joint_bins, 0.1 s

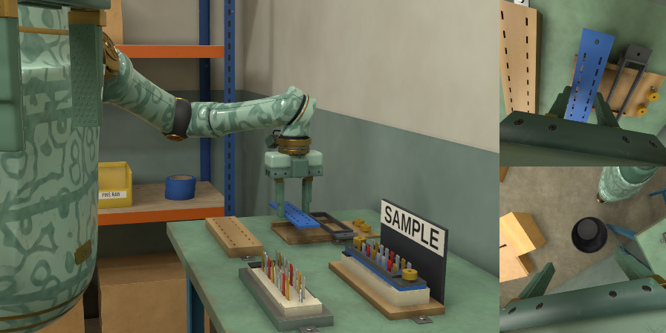R joints 19 136 -15 106 162 -94 29, 341 -482 337, 0 0 -100, 0 100 0, 110. L joints 36 60 -28 104 108 -124 3, 439 400 55, 0 0 -100, 92 39 0, 43. Torso joints 322. Base. Camera 528 -878 384, -14 97 -18, 99 14 1

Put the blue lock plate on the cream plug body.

128 128 128 128 128 128 128 255 129 130 127 139 135 123 141 77 128 128 128 128
